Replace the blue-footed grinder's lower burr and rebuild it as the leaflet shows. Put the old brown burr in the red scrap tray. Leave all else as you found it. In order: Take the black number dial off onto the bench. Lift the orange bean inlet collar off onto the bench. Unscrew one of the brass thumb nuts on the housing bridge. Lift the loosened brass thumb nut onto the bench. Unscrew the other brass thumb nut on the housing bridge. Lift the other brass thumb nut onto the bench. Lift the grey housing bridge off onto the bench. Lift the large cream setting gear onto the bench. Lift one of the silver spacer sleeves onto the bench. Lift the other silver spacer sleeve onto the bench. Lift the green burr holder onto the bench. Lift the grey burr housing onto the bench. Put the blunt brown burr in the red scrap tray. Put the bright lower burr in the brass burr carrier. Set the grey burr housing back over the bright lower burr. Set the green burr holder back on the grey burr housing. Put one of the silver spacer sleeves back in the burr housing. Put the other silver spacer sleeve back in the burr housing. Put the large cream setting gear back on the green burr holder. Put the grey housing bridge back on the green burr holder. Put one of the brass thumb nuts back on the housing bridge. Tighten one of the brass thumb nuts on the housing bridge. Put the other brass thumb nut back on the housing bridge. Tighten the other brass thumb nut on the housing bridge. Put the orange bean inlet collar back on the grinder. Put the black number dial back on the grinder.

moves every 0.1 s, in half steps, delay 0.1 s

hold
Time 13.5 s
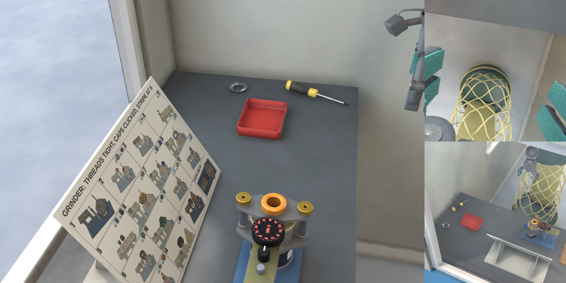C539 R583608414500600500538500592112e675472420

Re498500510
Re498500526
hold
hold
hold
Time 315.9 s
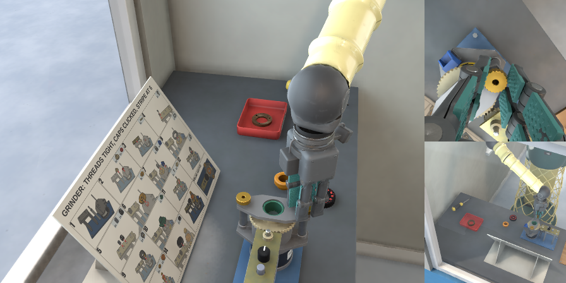C539 R531647387500600500512500401023e595548480

R502500498500602500500
R500500498500604500500e505470485
R500500498500604500500e503472482
R500500498502604500500
R500500498502604500500e504468478
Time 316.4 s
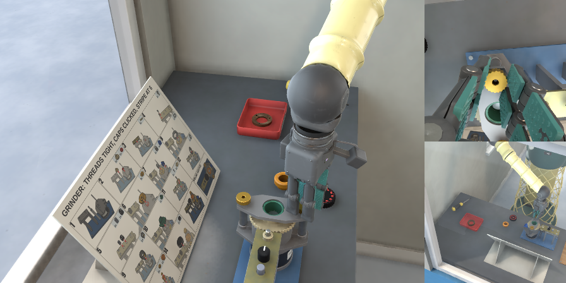C539 R531647387500600499425500433023e596540475

R500500498502602500500
R500500498500604500500e506468477
R500500498500604500500
R500500498502604500500e505466468
R498500498502602500500
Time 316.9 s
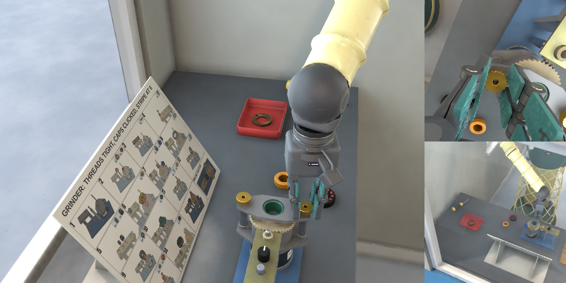C539 R531647387500600499403500524023e598531469

R498500498502602500500e508462465
R498500498502604500500
R498498498502604500500e509460457
R498498498502602500500
R498498498502602500500e512460451
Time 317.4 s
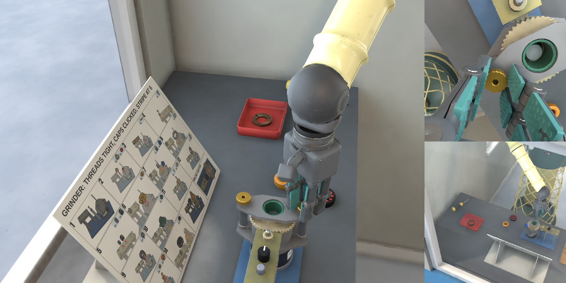C539 R531647387501600499464501593023e600521458

R498498498502604500500
R498498500502604500500e514460441
R498498500504604501500e514462439
R500498500504604501500
R500498500502606500500
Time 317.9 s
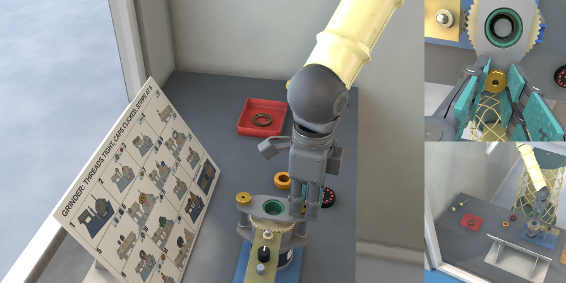C539 R531647387501600499555500583024e603511443

R500498498502606500500e518468430
R500498498502606500500
R500498498502600500500e520476430
R500498498502566500500
hold
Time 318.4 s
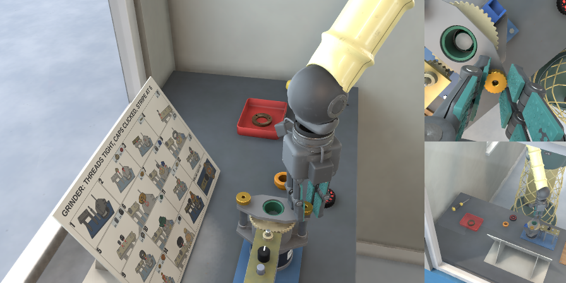C539 R531647386500600500600500510023e607505428

R500498500
hold
R500498500500504500500
R500498500500518500500
R500498500500530500500
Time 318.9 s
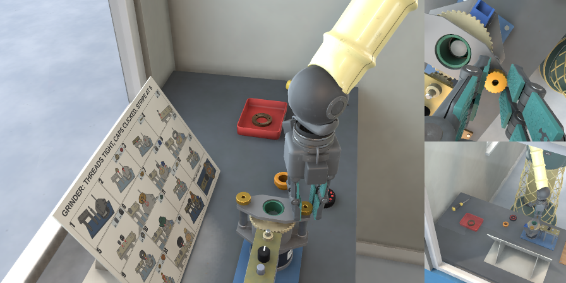C539 R531647386500600500600500501023e607505426

R500498500502524500500
hold
R500498500500506500500
hold
R500498500500502500513
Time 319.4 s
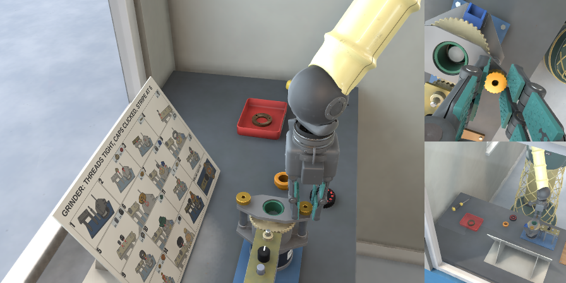C539 R531647386500600500599500488023e608504423

hold
hold
hold
R500498500
R500486498e505492509
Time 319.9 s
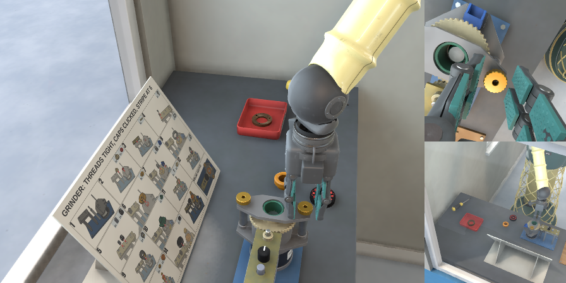C539 R531647386500600500599500488037e608504423

R502472500
R500468510
R500474524500502500517
R498482548
R499490571500504500500
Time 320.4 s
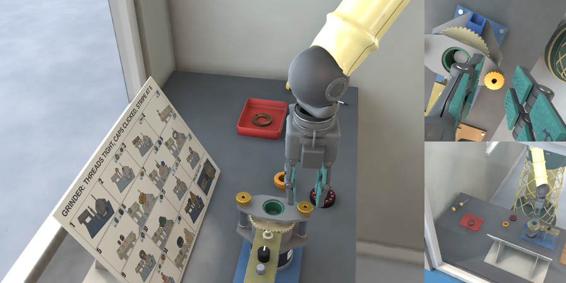C539 R531641390500600500599500487037e610501426

R500504587e502496559
R499518593500504500500e496506564
R497534593500504500500e491516557
R498546587500504500500e486522548
R499556581500504500500e481530543
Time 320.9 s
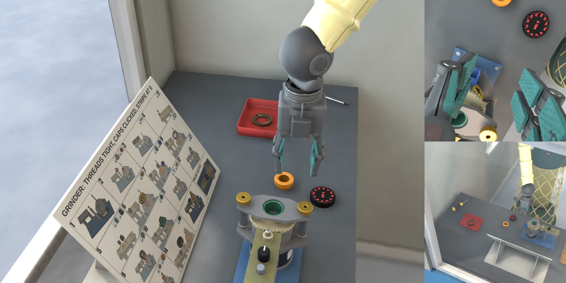C539 R531647416500600500599500483054e610502443

R498562575500504500500e478536537
R499570571502504500500e474542534
R498572564502504500500
R499572559500504500500
R500566549500504500500
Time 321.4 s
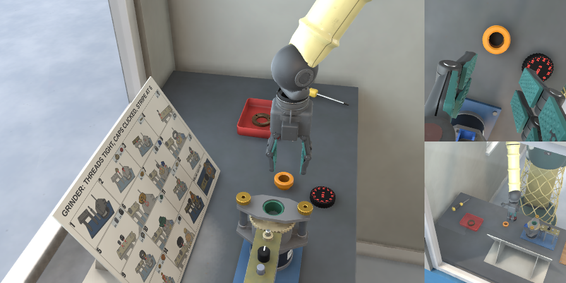C539 R530666435501600499598499479054e603514454

R502552539
R500536526502502502500
R500518512
hold
R500498500
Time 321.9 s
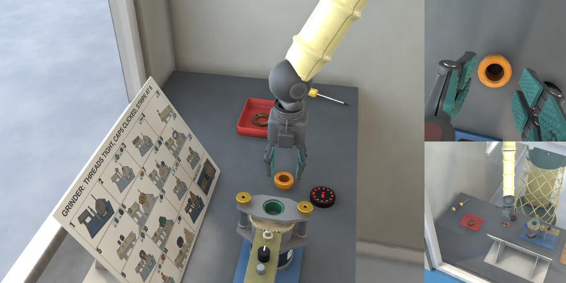C539 R530674441500600500597500478054e600519456

hold
R500502500
R500516498
R500530498
R500536500e487526506
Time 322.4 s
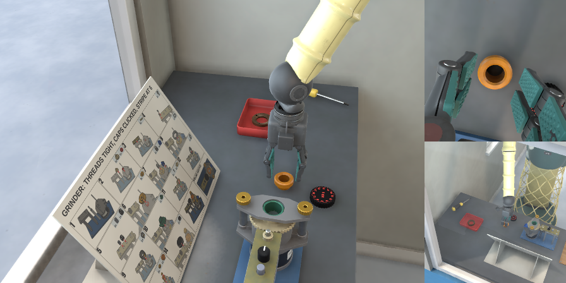C539 R530678441500600500597500478054e599522455

R500532500e489524508
R500520500e493516503
R500508498e498506500
hold
R500500500500500500460
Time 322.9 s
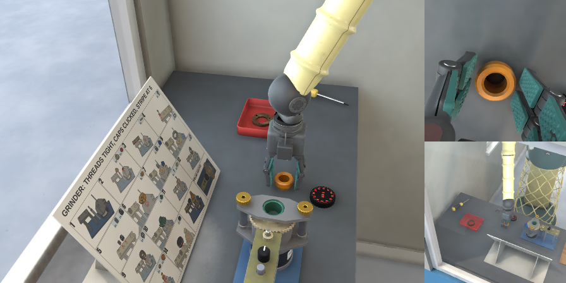C539 R530682441500600500597500478054e597525456

R502500502500500500460
R502500500500500500460
R500498498
hold
hold
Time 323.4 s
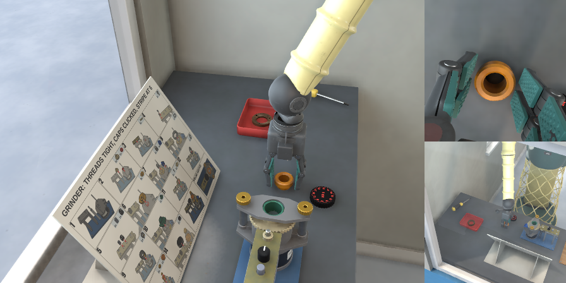C539 R530682441500600500597500478044e597525456

R500500500500500500490
R500500500500500500490
R500494500500500500490
R500484500
R499466494
R498444486
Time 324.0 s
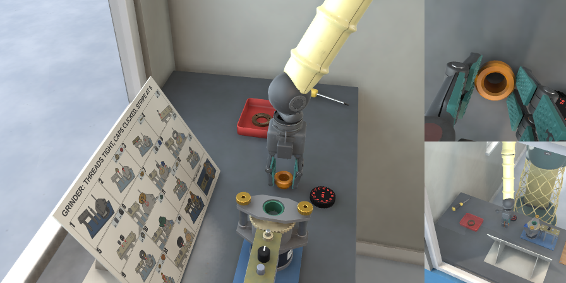C539 R530680441500600500597500478043e598523456

R493426468500502500500
R488420447
R485418433
R482420426e520460465
R482426426500502500500
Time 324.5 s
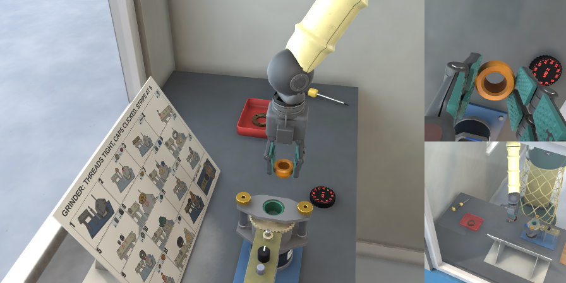C539 R527660429500600500597500477043e604510447

R482428424
R481434418
R478442409e508486453
R477460407e500498451
R476480409498502500500
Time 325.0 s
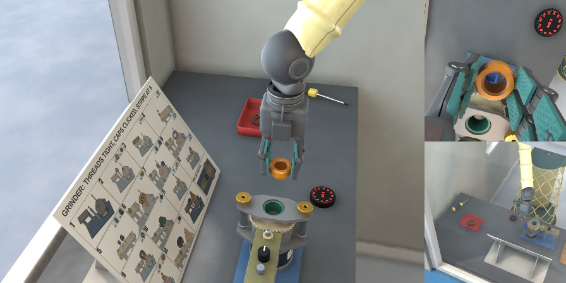C539 R522642406500600500597500476043e607505434

R481500420
R486512439
R492512464
hold
R500500500
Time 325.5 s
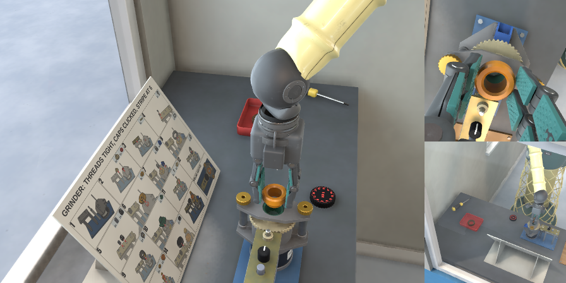C539 R518643390500600500597500475043e604509425

hold
hold
R500506498502500500500
R498512498
R500514498
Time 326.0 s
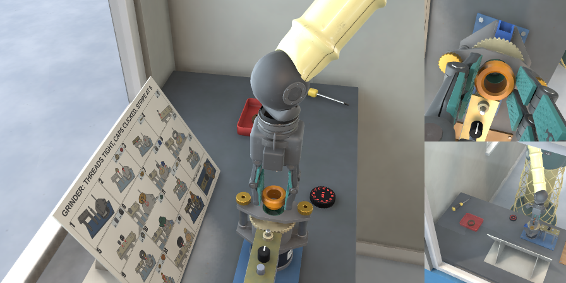C539 R518644390500600500597500475043e604510424

R500512500
R500508500
R498504500
hold
R500500498
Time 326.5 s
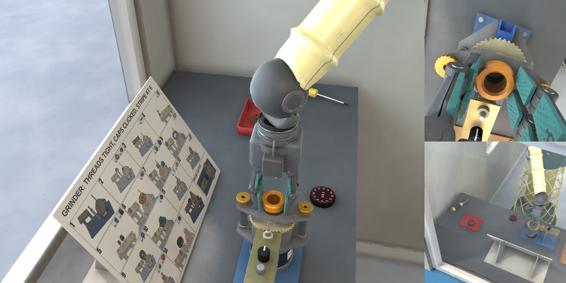C539 R517646390500600500597500475043e603511423

R503500496
hold
R502500500
R502500502
R501500504
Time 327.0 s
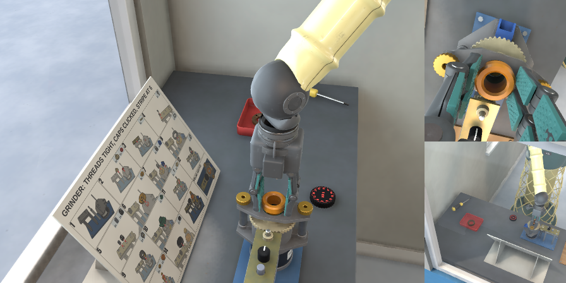C539 R518646390500600500597500475043e603510423

R499500504
R500506500e495506505
R500512500e494510501
R500516498e494510497
R500518500e492512497
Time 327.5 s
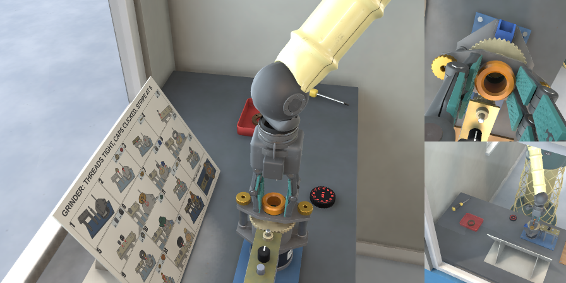C539 R518648390500600500597500475043e603511424

R500526500e490514496
R500532500e490516498
hold
hold
R500520500
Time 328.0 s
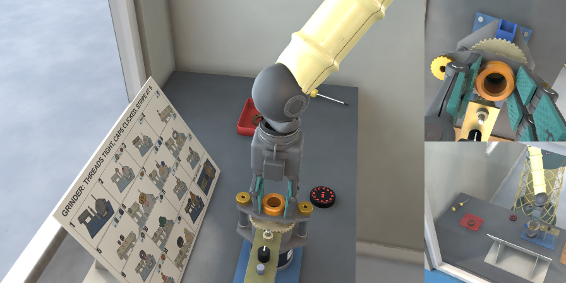C539 R518648390499600500597501475043e602512424

R500512500
R500504500
R500496500
R500494500
hold
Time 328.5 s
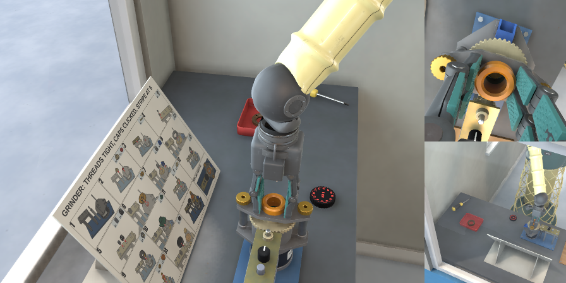C539 R518648390499600500597501475043e603511424

hold
R500494500500500498511
hold
hold
hold
R500492500
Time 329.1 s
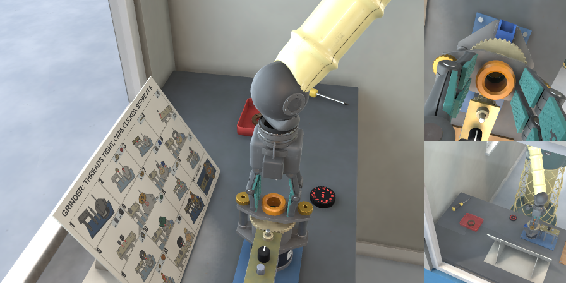C539 R518647390500600500597500475054e603511424

R500476500
R505466505500500500515
R516466515
R531474535e523466530
R549486559e529458543
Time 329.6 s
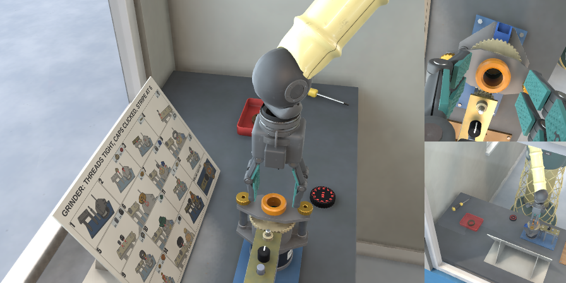C539 R520641392500600500597500475069e607505427

R563502573500502500500e531460548
R568522578e524472549
R565544573
R560560569
R554572564
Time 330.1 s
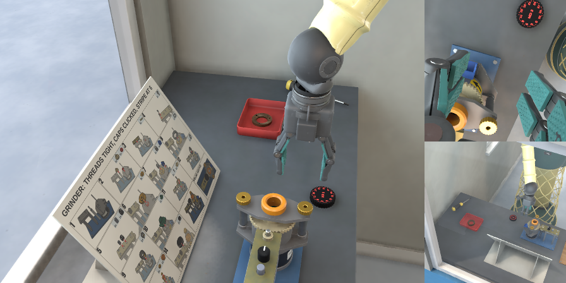C539 R536646412499600500597501474069e612499438

R549580559
R544584552e474532522
R539586545e470538519
R532574538
R524556526
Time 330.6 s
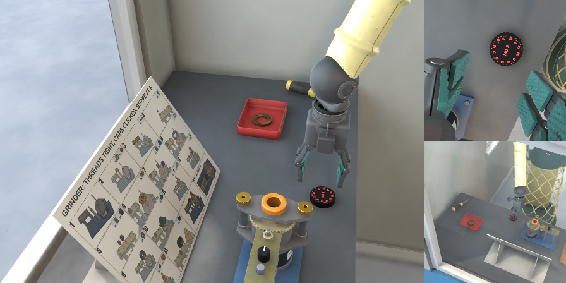C539 R548666425500600500597500475069e607505443

R516532515
R507514505
hold
hold
hold
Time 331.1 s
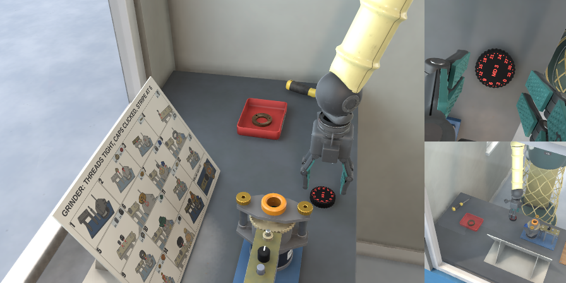C539 R551675429500600500597500475069e604510444

R500512500
R500526500500502500500
R500538500
R498538500
R500530498
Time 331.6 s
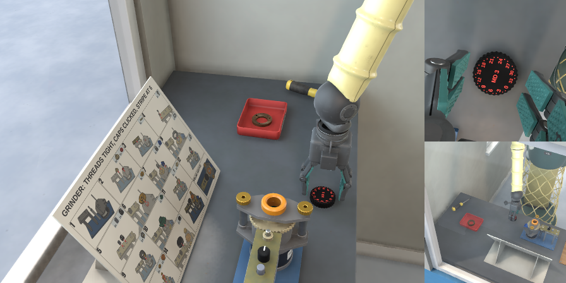C539 R551682429500600500596500474069e601515442

R502522498
R500512500
R500506500
hold
R502500500500500500460
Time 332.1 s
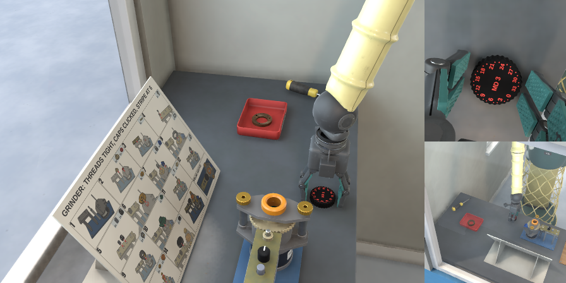C539 R551685429500600500596500474069e599518441

R500500500500500500460
R500500500500500500460
R500500500500500500460
R500498500500500500490
R500488498500500500490
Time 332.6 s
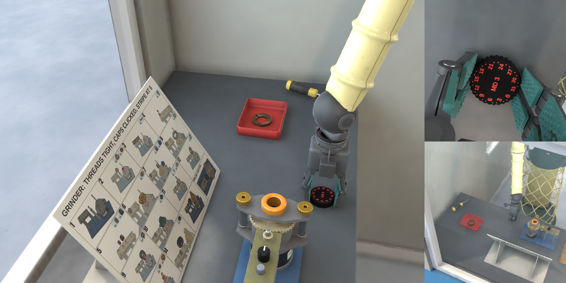C539 R551685429500600500596500474054e599517442

R500474498500500500490e512482512
R499450496
R494428489
R482414473
R471410457
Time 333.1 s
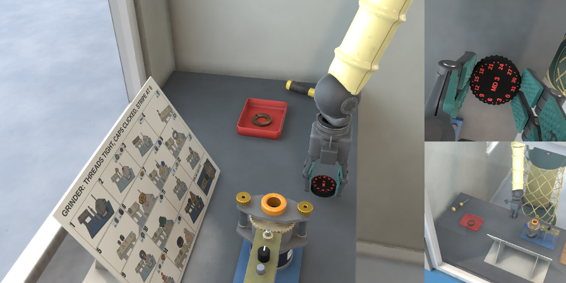C539 R549670426500600500596500474054e606507442

R462412447e530458489
R461416441
R457420440498498500500
R456420436
R454424432
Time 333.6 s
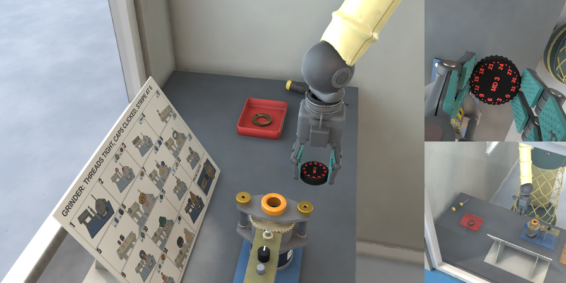C539 R538647410500600500597500474054e612498437

R452428431e509490469
R449436425e502500466
R448448423e492508460
R444472420e481524454
R446502420e470540450
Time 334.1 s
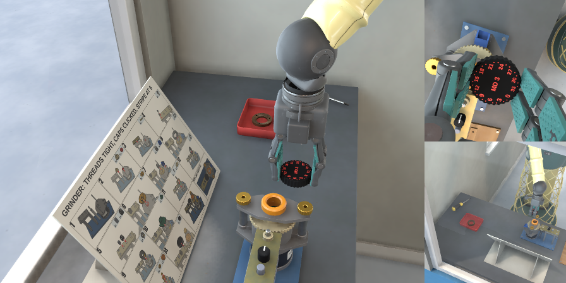C539 R525632390501600500597499474054e611499426

R449532427e462554449
R454550436e461560455
R467550452500498502500e467554464
R479538468e480538476
R490520486e489518490
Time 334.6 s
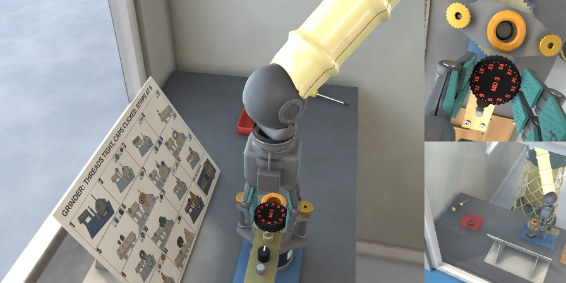C539 R514642375501600500597499475054e602514415

Re496504497
hold
hold
R500508498
R502518498502502502500
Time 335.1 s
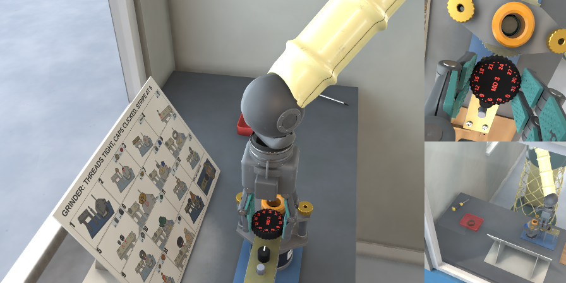C539 R513644375500600500597500475054e602514415

R502524498
R500522498500500500500
R500520500
R500520500
R500522500
